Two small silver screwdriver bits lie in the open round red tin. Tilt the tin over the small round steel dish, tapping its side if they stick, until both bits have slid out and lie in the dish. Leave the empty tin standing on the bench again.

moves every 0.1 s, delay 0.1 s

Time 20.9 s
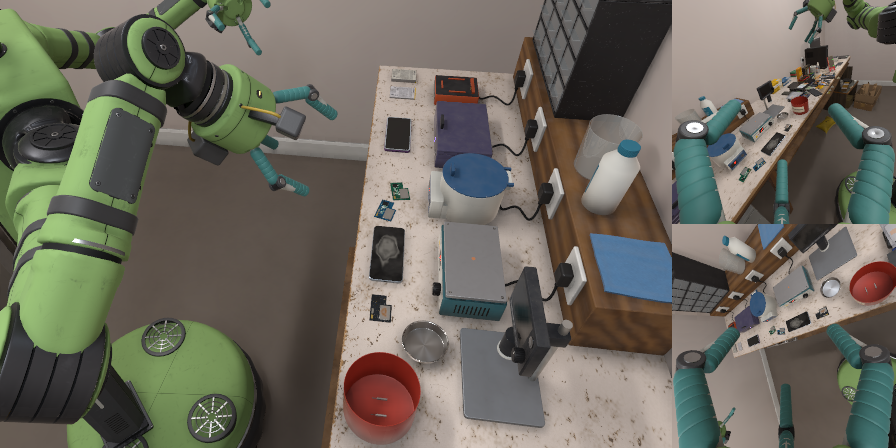C548 R489601372561573530506534406102e438594297 L456616485546507412416472454102e371643512

hold
R500502500 L500502500
R500509500e500509500 L500509500e500509500
R500517500e500518500 L500518500e500518500
R500525500e499525500 L500526500e500525500
R501530500e496526498 L501530500e499527499
R501530500e496525498 L500529500e499526499
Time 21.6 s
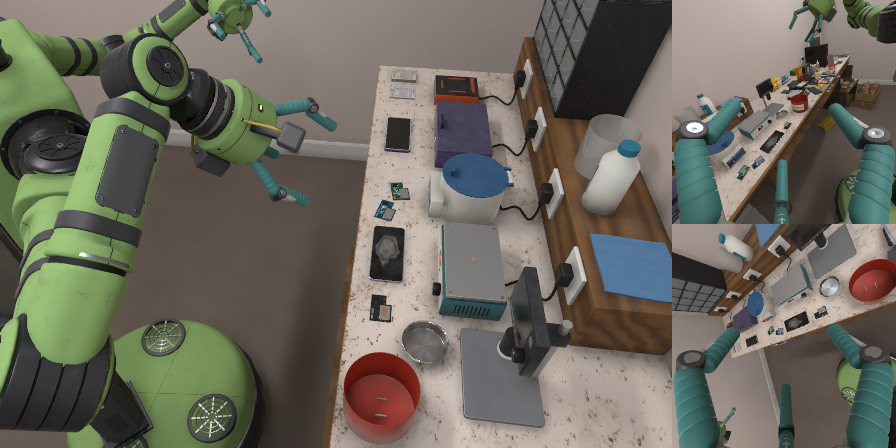C548 R489609372561573530506534406102e437602296 L456625485546507412416472454102e371651512

R500525500e498523499 L500525500e500524499
R499522500e500522500 L500522500e500522500
R499522500e500522500 L500522500e500522500
R500522500e501522500 L500521500e500522501
R500518500e505523502 L500517500e501521501
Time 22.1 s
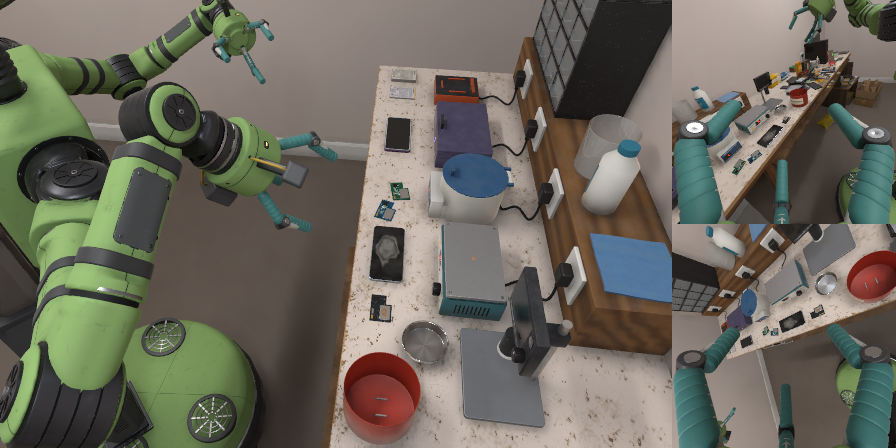C548 R489620372561573530506534406102e437612296 L456635485546507412416472454102e371662512

Re506516502 L500509500e502514502
R500503500 L500503500
hold
hold
hold
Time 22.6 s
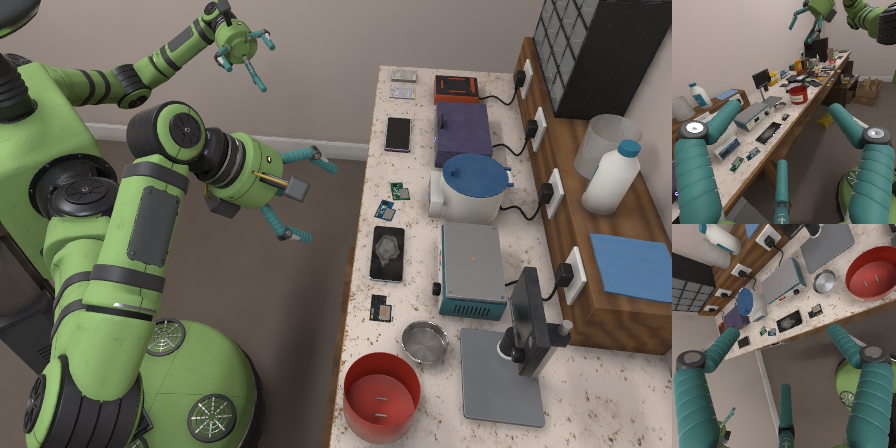C548 R489623372561573530506534406102e438616297 L456639485546507412416472454102e371666512

hold
R503509490501502500500
R506517479502504500496
R509527466504507500500
R510533459505508500491
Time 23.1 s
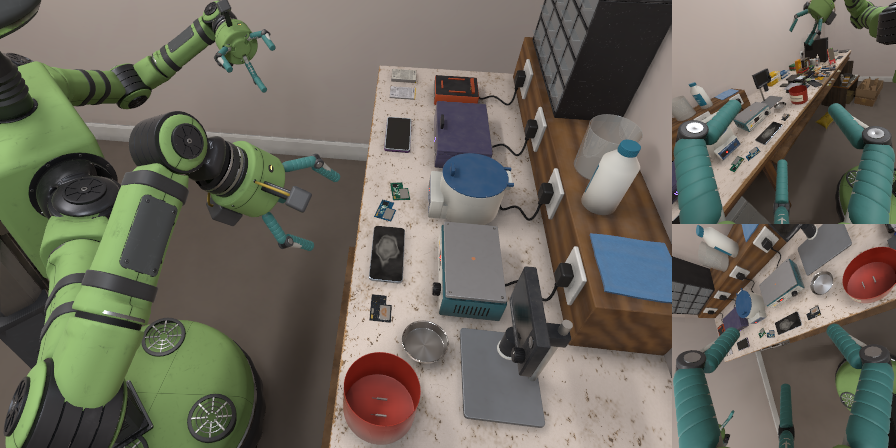C548 R490627368562573529503535406099e427618293 L456639485546507412416472454102e371666512

R512537456505509501500
R513539456506510501491
R514539457506511501500
R514540458506511500488e466521502 Le500499500
R515541458506511500500e475520504
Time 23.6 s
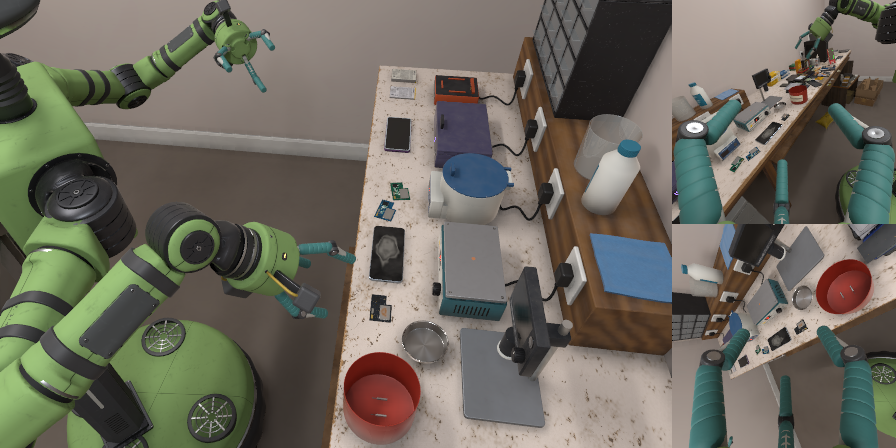C548 R496644348566571526488544411081e405627292 L456639485546507412416472454102e371666512

R516542459506512501487e480518503
R516544461507514501500e487516504
R517544463507515501489e492517503
R518546466508516501500
R520546470509517501500
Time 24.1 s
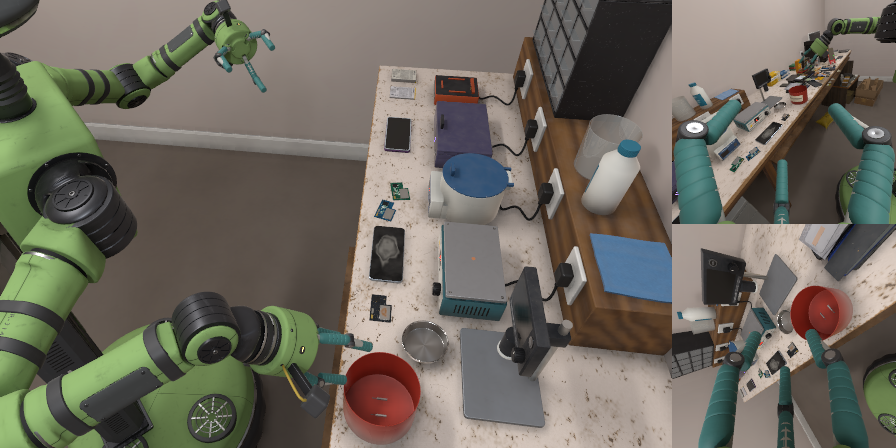C548 R503665329570569520470554421053e399636293 L456639485546507412416472454102e371666512

R520546476510518501500
R520542483509517501500
R516533490507514501500e513509500
R511522495505511501500e512505500
R505511498e507502500
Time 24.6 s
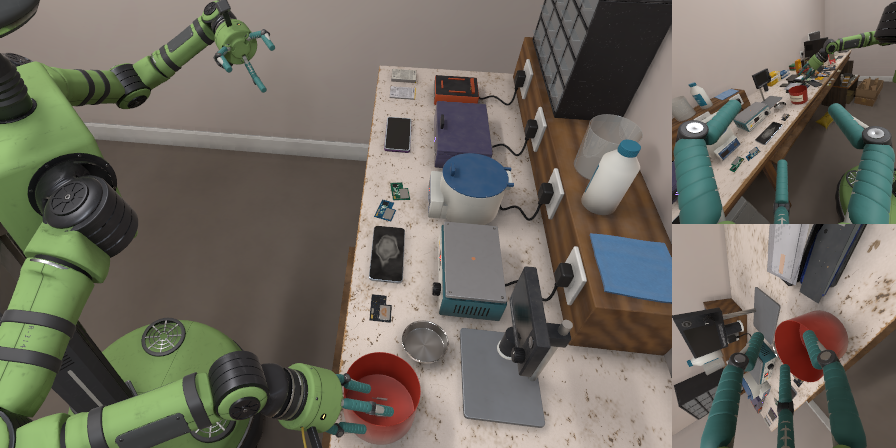C548 R512684320573567512452563439053e403643294 L456639485546507412416472454102e371665512

R502504500e503502500
hold
hold
R504507500e506497499
R508516500e511495498
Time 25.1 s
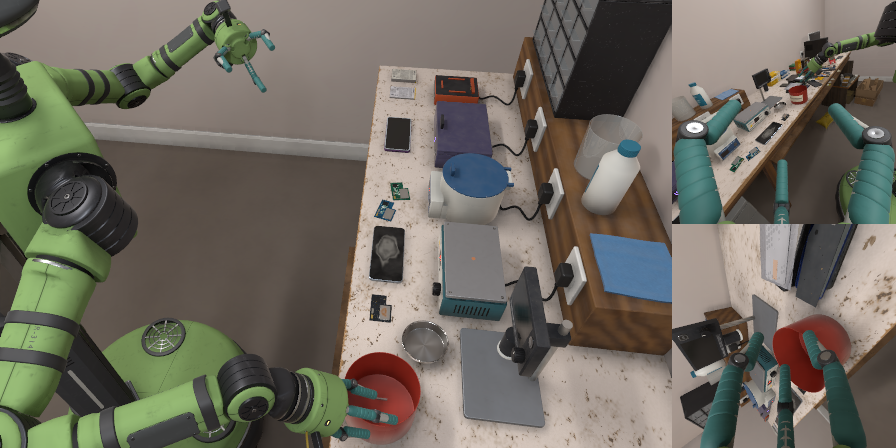C548 R513686320573567510449564442053e404643294 L456639485546507412416472454102e371665512

R512525501e516500499
R515530502e518509501
R516532502e519515503
R515531502e518516504
R512524502e514511503
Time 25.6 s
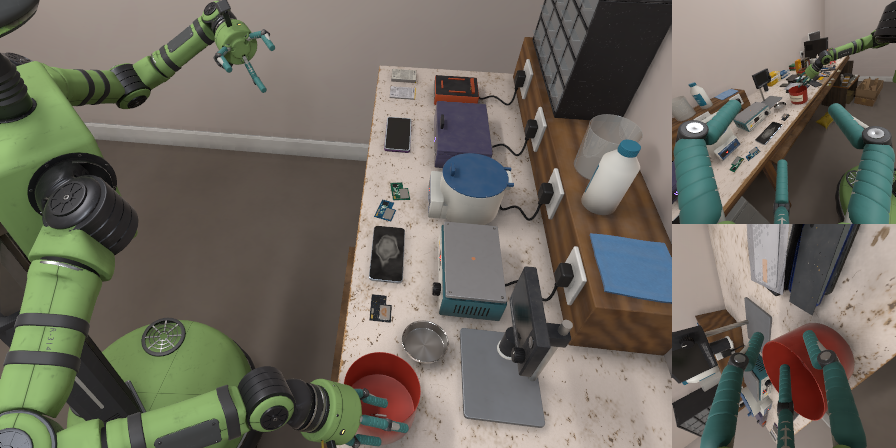C548 R519698321573568510449564442053e413646294 L456639485546507412416472454102e371666512

R508516502
R504507501
hold
hold
R500500500500500500460
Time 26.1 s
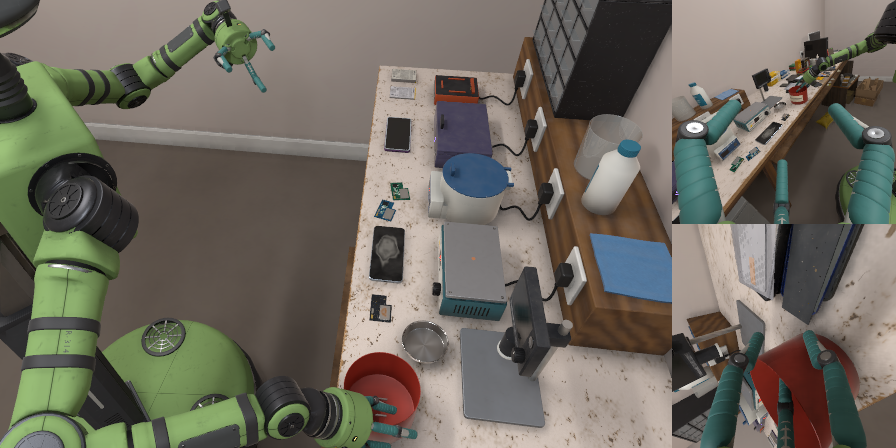C548 R522704321573567510449564442053e415648295 L456639485546507412416472454102e371665512

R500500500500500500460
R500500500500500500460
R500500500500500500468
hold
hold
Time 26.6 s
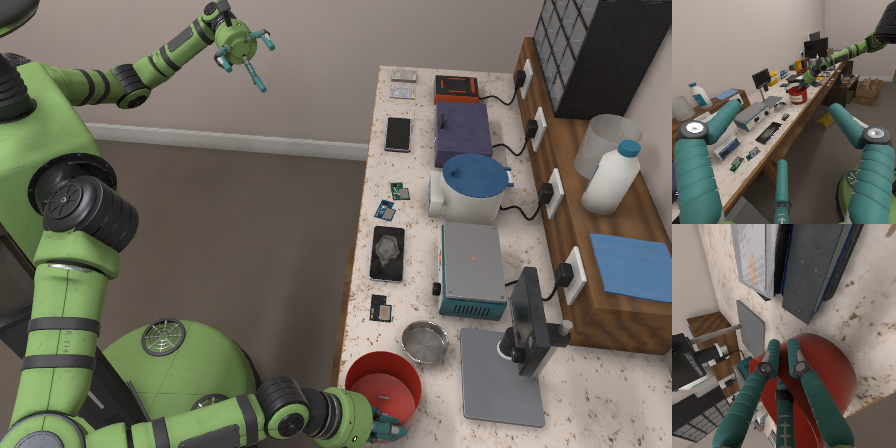C548 R522704321573567510449564442011e415648295 L456639485546507412416472454102e371665512

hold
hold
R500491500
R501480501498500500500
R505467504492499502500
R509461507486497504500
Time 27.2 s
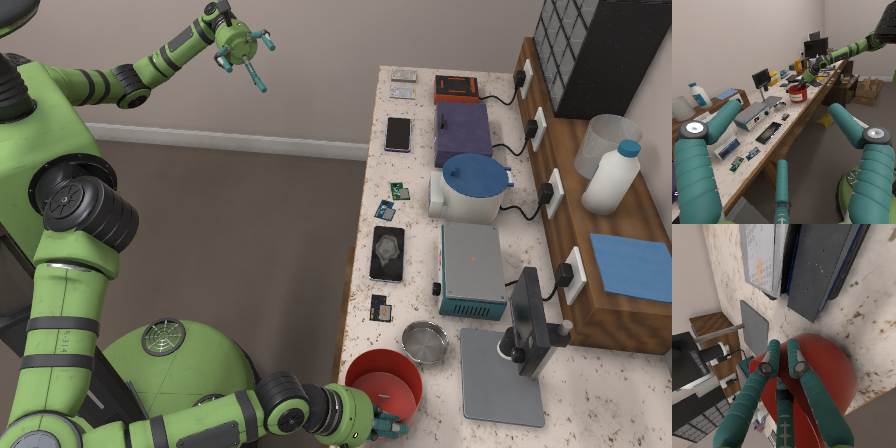C548 R522698322572569508449561440013e416646294 L456639485546507412416472454102e371666512

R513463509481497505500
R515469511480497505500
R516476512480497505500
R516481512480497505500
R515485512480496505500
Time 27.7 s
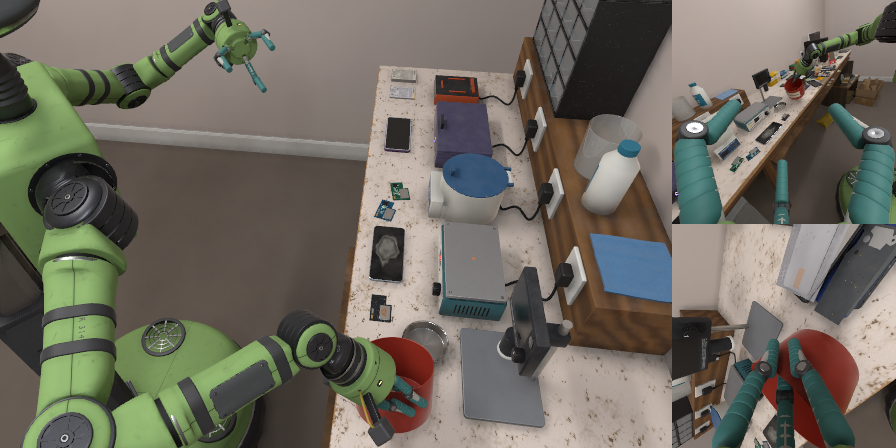C548 R529684326566574489448534421014e433637295 L456639485546507412416472454102e371666512

R515488513480496504500
R515490514480497504500
R515492515480497504500
R515494515480497504500
R514496515479497503500
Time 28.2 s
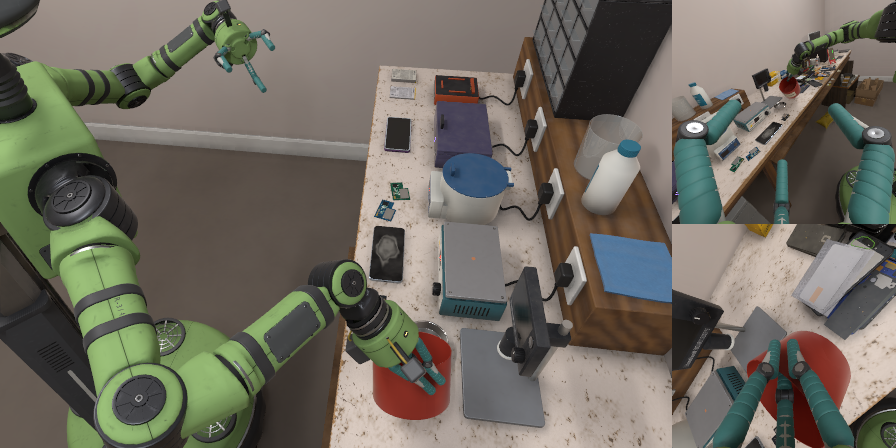C548 R536680333562572468452503413010e451630302 L456639485546507412416472454102e371666512

R513496516479497503500
R511497515480497503500
R509498513483497503500
R507499511487497502500
R504499507492498501500
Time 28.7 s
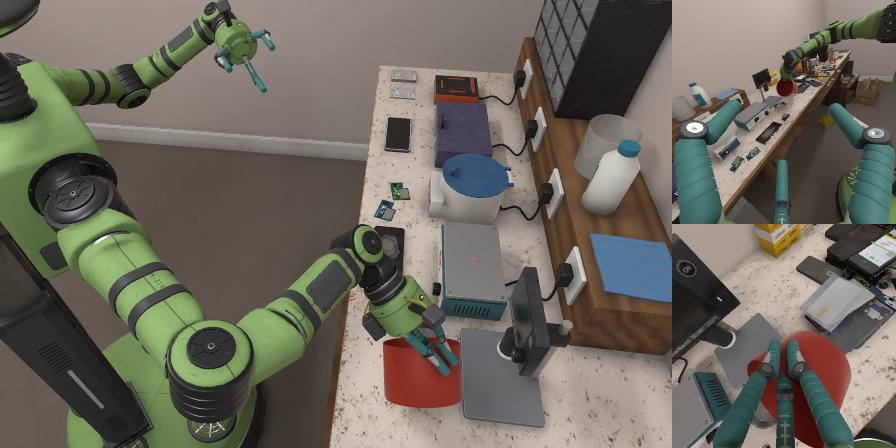C548 R541679339561562451456474414010e465628313 L456639485546507412416472454102e371666512

hold
hold
hold
R504499504495500501500
R508499510490500501500
R512500515486500503500
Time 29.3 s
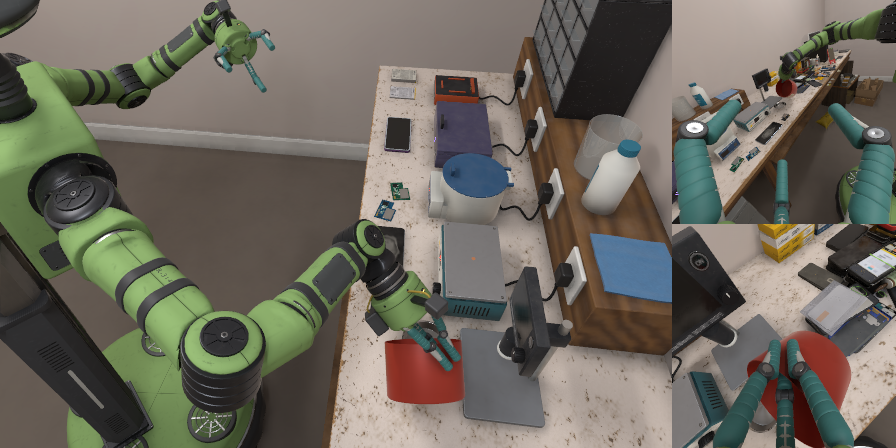C548 R543678341561559447458468415010e469628317 L456639485546507412416472454102e371665512

R514501516484500505500
R513501516483500506500e526497537
R511502516482500506500e523498538
R509503518482500506500e521499540
R507504519483499505500
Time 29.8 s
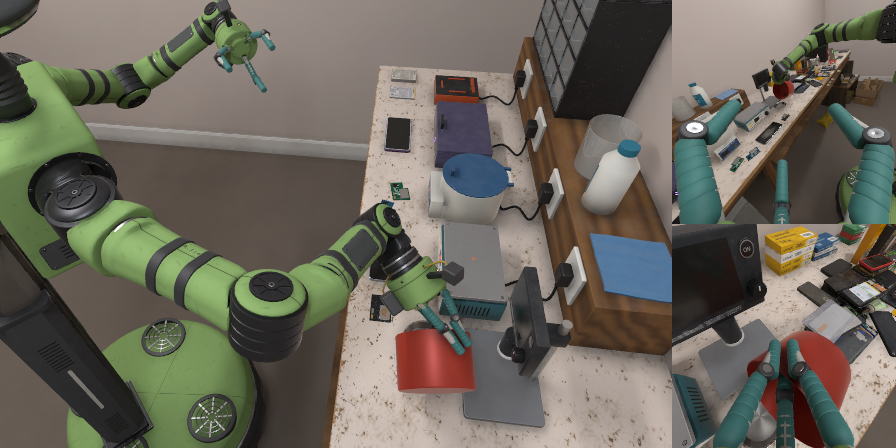C548 R549679348556548433461443427010e481627334 L456639485546507412416472454102e371666512

R505504517485499504500
R503504514488498502500
R501502508492499501500
hold
hold
